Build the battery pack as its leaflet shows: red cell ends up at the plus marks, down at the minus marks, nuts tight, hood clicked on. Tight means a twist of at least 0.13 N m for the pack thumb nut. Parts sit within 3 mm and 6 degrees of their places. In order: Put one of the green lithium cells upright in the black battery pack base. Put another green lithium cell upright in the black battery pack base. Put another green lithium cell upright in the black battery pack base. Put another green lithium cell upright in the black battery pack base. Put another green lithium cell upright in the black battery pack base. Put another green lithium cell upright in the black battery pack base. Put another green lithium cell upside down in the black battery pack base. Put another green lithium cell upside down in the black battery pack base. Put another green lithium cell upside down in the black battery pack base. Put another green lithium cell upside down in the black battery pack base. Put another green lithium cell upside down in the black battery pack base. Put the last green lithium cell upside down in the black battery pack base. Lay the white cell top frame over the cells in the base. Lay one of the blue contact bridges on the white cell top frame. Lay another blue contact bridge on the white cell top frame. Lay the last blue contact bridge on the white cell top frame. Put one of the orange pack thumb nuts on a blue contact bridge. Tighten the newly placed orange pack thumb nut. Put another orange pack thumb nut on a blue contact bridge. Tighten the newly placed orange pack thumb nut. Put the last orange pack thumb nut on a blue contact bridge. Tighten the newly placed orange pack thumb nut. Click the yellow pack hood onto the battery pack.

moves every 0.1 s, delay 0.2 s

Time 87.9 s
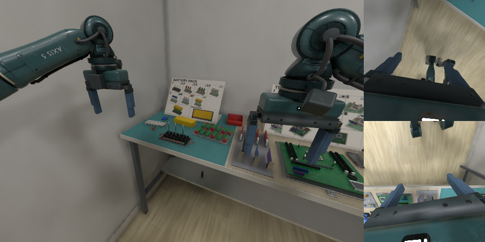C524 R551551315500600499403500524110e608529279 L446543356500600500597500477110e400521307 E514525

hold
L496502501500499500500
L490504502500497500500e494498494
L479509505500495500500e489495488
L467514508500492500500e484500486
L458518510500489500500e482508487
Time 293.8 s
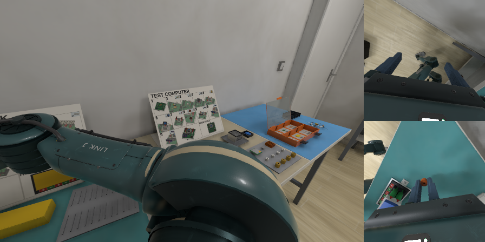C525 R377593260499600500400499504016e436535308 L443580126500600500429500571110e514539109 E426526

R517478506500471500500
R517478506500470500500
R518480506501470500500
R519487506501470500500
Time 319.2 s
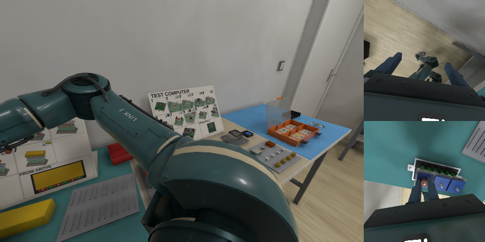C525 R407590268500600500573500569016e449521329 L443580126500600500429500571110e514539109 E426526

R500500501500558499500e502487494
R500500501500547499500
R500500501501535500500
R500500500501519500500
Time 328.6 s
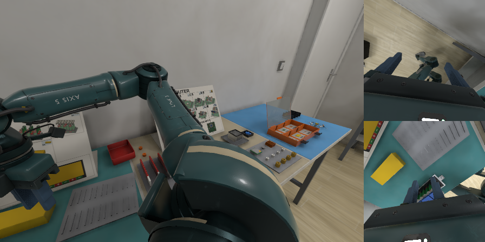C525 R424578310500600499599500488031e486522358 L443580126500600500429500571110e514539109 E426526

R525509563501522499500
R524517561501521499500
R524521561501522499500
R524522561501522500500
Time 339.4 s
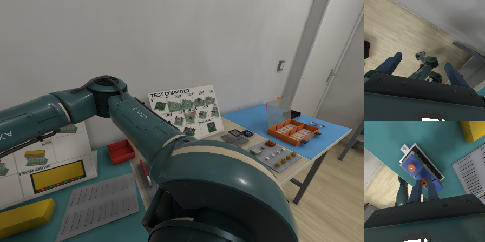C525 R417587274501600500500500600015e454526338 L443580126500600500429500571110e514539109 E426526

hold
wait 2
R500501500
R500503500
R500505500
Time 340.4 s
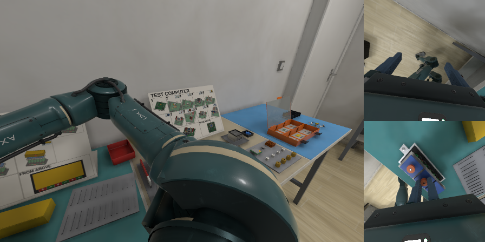C525 R417589274501600500500500600015e454527338 L443580126500600500429500571110e514539109 E426526

hold
R500501500500513500500
R500501500500527500500
R500501500500542500500
R500501500500553500500
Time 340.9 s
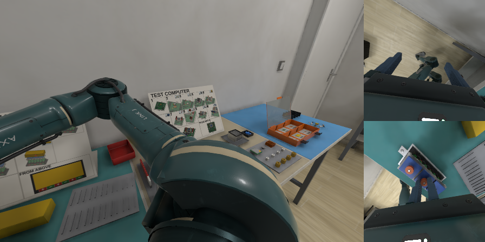C525 R417589274501600500513500599015e454527338 L443580126500600500429500571110e514539109 E426526

R500501500500559500500e502489497
R500501500500561500500
R500501500500561500500
R500501500500558500500
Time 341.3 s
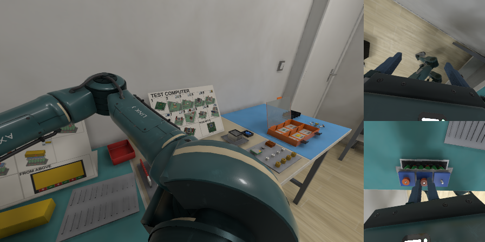C525 R417589273501600500586500551015e455522337 L443580126500600500429500571110e514539109 E426526

R500501500500547500500
R500501500500534500500
R501501500500519500500
hold
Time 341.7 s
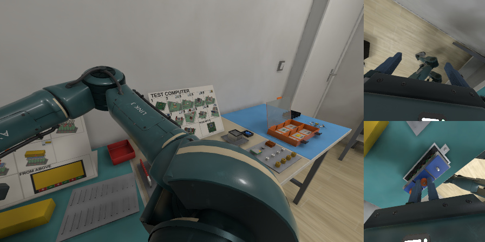C525 R417589273500600500599499489015e455520336 L443580126500600500429500571110e514539109 E426526

hold
hold
R500500500500500500500
hold
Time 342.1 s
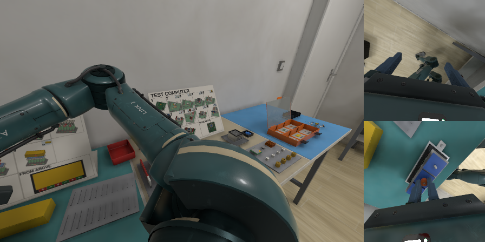C525 R417589273501600500597499478015e455519336 L443580126500600500429500571110e514539109 E426526

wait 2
R501500500500487500515
R501500500500473500507
R500500501500458500500
R500500501500447500500
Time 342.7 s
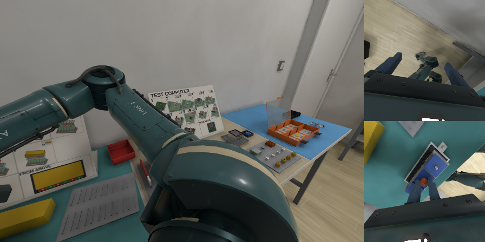C525 R417589273501600500600499497022e455520336 L443580126500600500429500571110e514539109 E426526

R500500501500441500500
R500500500500440500500
R500500500500440500500e499507502
R500500501500441500500
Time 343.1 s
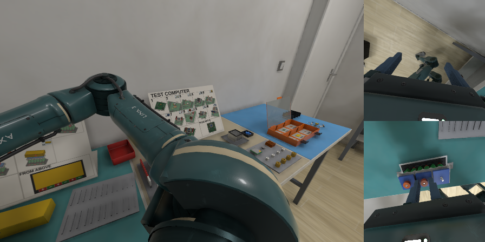C525 R417589273501600500569499572022e454525338 L443580126500600500429500571110e514539109 E426526

R500500501500441500500
R500500500500440500500
R500500500500441500500
R499500500499441500500e500505502
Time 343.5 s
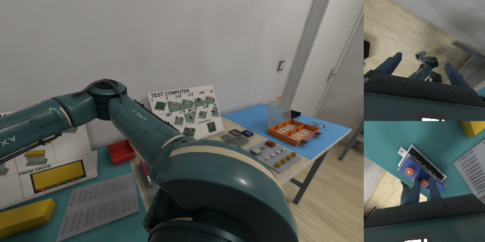C525 R417589274501600500488500599022e454529338 L443580126500600500429500571110e514539109 E426526

R499500501499441500500
R500500500500440500500
R500500500500440500500
R500500500500440500500
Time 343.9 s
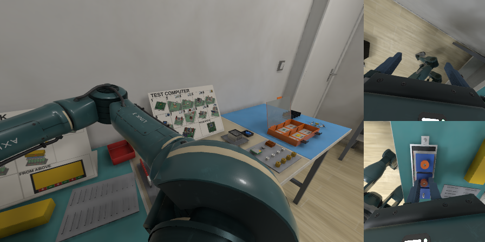C525 R417589274501600500416501554022e453531339 L443579126500600500429500571110e514539109 E426526

R499500500500441500500e500504502
R500500499500441500500
R500500499499441500500
R500500500499440500500
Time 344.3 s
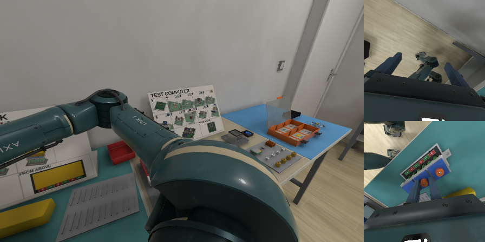C525 R417589274501600500402501479022e453534339 L443580126500600500429500571110e514539109 E426526

R500500500500440500500
R500500500500441500500e498503498
R500500500500441500500
R500500500500441500500
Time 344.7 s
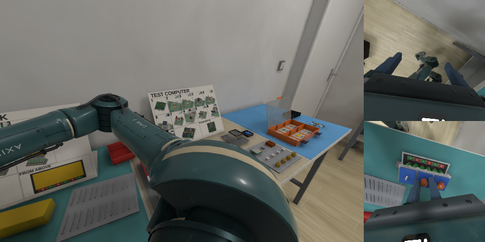C525 R417589274501600500465500406022e452537339 L443580126500600500429500571110e514539109 E426526

R500500500500440500500
R500500500500442500500
R500500500500452500500e500500500
R500500500500467500490
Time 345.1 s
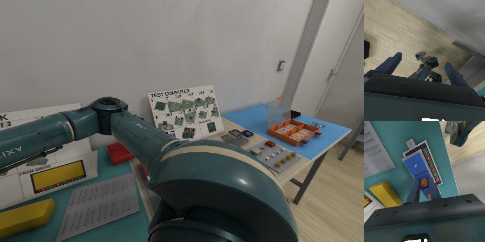C525 R417589274501600500549499413022e452540339 L443580126500600500429500571110e514539109 E426526

R500499500500494500500
R500500500500519500500
R500500500500541500500
R500500500500554500500
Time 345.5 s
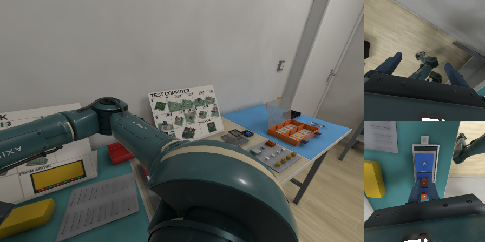C525 R417589274501600500566499425017e452539339 L443580126500600500429500571110e514539109 E426526

R500500500500559500495
R500500500500560500500e501494500
R500500500500560500500
R500500500500560500500
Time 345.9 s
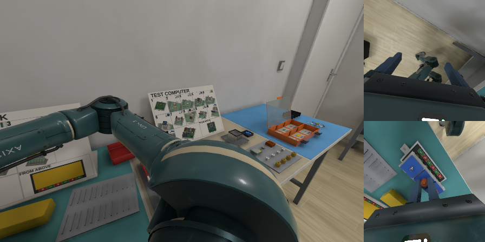C525 R417589274501600500493500400016e452538339 L443580126500600500429500571110e514539109 E426526

R500500499500560500500
R500500499500560500500e501491499
R500500499500560500500
R500500499500560500500
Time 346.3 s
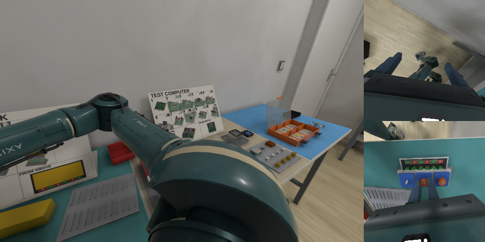C525 R417589274501600500412500452016e453535339 L443580126500600500429500571110e514539109 E426526

R500500499500560500500
R500500499500559499500
R500500499500559499500e501491498
R500500500500560500500
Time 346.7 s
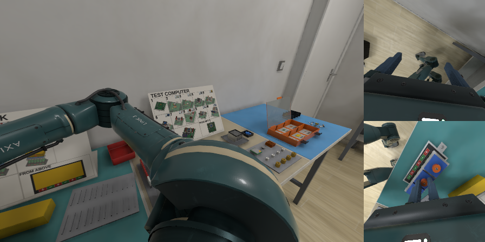C525 R417589274501600500408501539016e453533339 L443580126500600500429500571110e514539109 E426526

R500500500500561500500
R499500500500560500500
R499500500501560500500
R499500500501559500500e501489497
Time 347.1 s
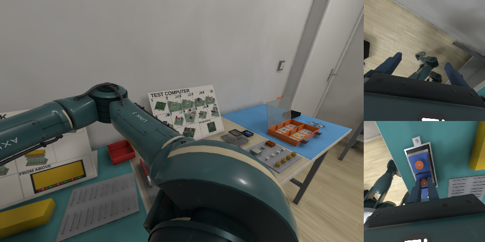C525 R417589274501600500472501596016e453529339 L443579126500600500429500571110e514539109 E426526

R499500500500559500500
R500500500500560500500
R500500500500560500500
R500500500501561500500e502488497
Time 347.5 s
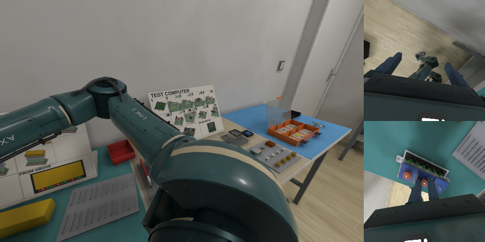C525 R417589274501600500547500588016e454526338 L443580126500600500429500571110e514539109 E426526

R500500500501560500500
R500500500500558500500
R500500500500547500500
R500500500500534500500
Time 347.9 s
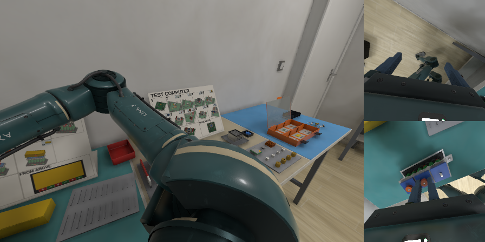C525 R417589274501600500600500508016e455521337 L443580126500600500429500571110e514539109 E426526

R500500500500519500500
hold
hold
hold
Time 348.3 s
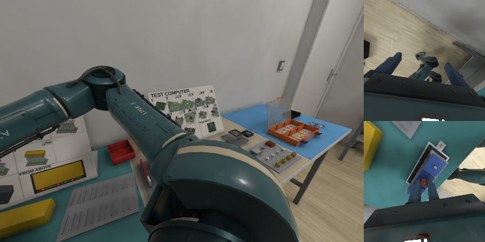C525 R417589274500600500597500475016e455520336 L443580126500600500429500571110e514539109 E426526

R500500500500487500515
R500500500500473500506
R500500501500458500500
R500500501500447500500e499507502
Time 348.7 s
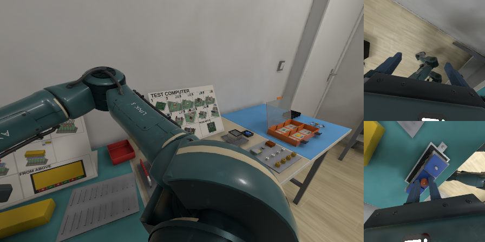C525 R417589273500600500600500495022e455521337 L443580126500600500429500571110e514539109 E426526

R500500500500441500500
R500500500500440500500
R500500500500440500500
R500500500500441500500
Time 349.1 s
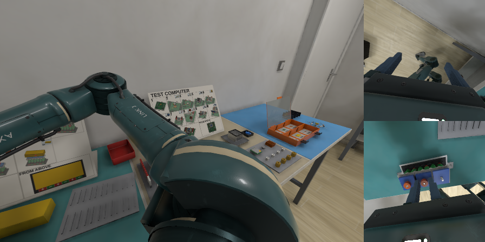C525 R417589274501600500571500571022e454525338 L443580126500600500429500571110e514539109 E426526

R500500500500440500500e498507501
R500500500500439500500
R500500500500440500500
R500501500500440500500
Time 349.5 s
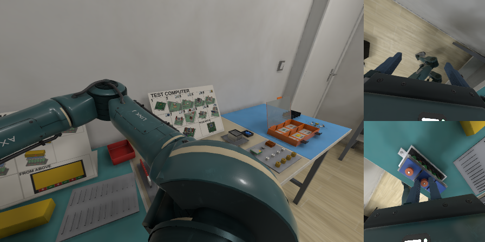C525 R417589274501600500490500599022e453529338 L443580126500600500429500571110e514539109 E426526

R500500500500440500500e499506501
R500500500499440500500
R500500500499440500500
R500500500500440500500
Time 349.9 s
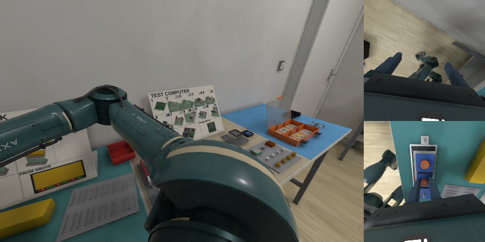C525 R417589274501600500423501564022e453531339 L443580126500600500429500571110e514539109 E426526

R500500500500440500500e499504500
R500500499500440500500
R500500500500440500500
R500501500500440500500
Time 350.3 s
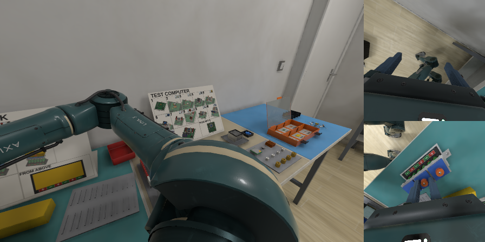C525 R417589274501600500402501480022e453534339 L443580126500600500429500571110e514539109 E426526

R500500500500440500500
R500500500500440500500e500503501
R500500500500440500500
R500500500500440500500
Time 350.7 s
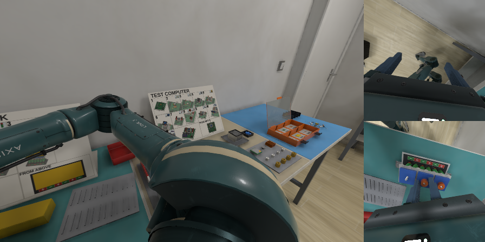C525 R417590274501600500464500407022e452537339 L443580126500600500429500571110e514539109 E426526

R500500500500440500500
R500500500500442500500
R500500500500452500500
R500500500500468500490e501499501
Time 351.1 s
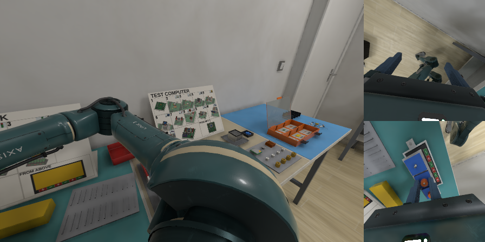C525 R417590274501600500549500413022e452540339 L443580126500600500429500571110e514539109 E426526

R500500500500494500500
R500500500500519500500
R500500500500540500500
R500500500500554500500
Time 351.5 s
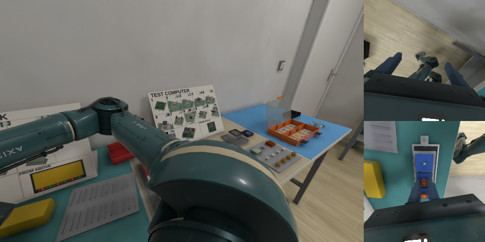C525 R417589274501600500561500421017e452539340 L443579126500600500429500571110e514539109 E426526

R500500500500560500494
R500500500500560500500e501493500
R500500500500560500500
R500500500500559500500
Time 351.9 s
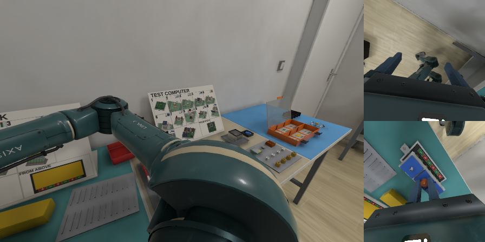C525 R417589274500600500482500402017e452538339 L443580126500600500429500571110e514539109 E426526

R500500500500560500500
R500500500500561500500e501492499
R500500500500560500500
R500500500500560500500
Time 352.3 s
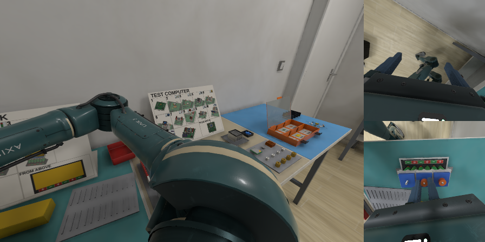C525 R417589274501600500412501452017e452535339 L443580126500600500429500571110e514539109 E426526

R500500500500560500500
R500500500500560500500e501492499
R500500500500561500500
R500500500500560500500
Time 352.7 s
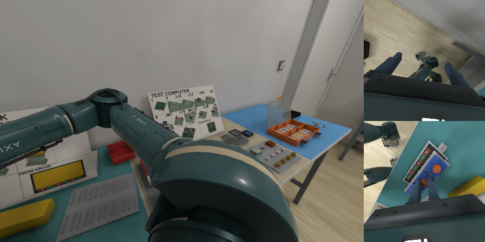C525 R417589274501600500408501539017e453532339 L443580126500600500429500571110e514539109 E426526

R500500500500559500500
R500500500500560500500e501492498
R500500500500561500500
R500500500500560500500
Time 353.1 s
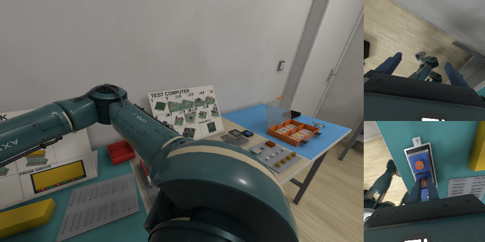C525 R417590274501600500472500596017e453530339 L443580126500600500429500571110e514539109 E426526

R500500500500559500500e502490498
R500500500500560500500
R500500500500560500500
R500500500500560500500
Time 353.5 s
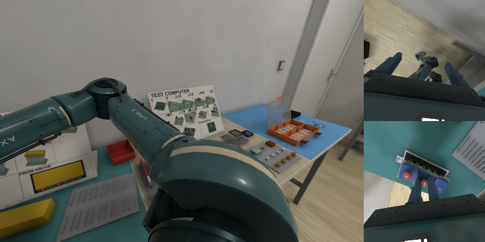C525 R417589274501600500557500582017e454526338 L443580126500600500429500571110e514539109 E426526

R500500500500561500500e502489497
R500500500500558500500
R500500500500548500500
R500500500500535500500
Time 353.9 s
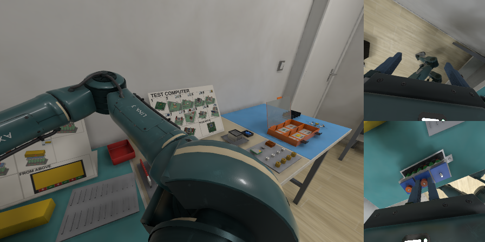C525 R417590274501600500600499509017e455522337 L443580126500600500429500571110e514539109 E426526

R500500500500518500500
R500500500500506500500
hold
hold
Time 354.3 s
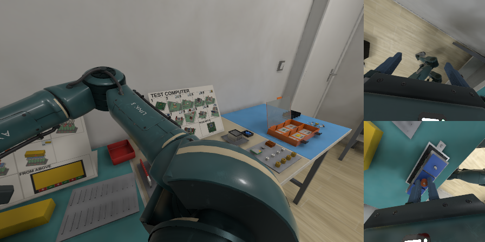C525 R417590274501600500597499476017e455520336 L443580126500600500429500571110e514539109 E426526

R500500500500488500515
R500500500500473500506
R500500500500458500500
R500500500500447500500
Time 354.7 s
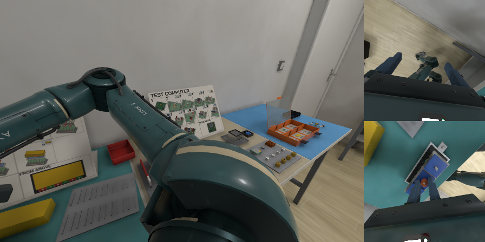C525 R417590274501600500599499488024e455521336 L443580126500600500429500571110e514539109 E426526

R500500500500441500500e499506502
R500500500500440500500
R500500500500440500500
R500500500500440500500
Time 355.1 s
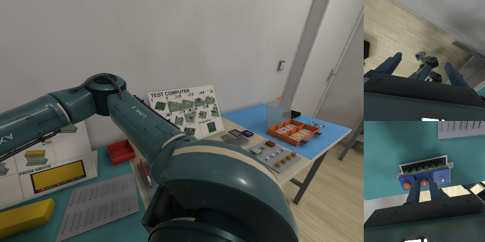C525 R417589274501600500571499570023e454525338 L443580126500600500429500571110e514539109 E426526

R500500500500439500500
R500500500500440500500
R500500500500441500500e500506503
R500500500499440500500
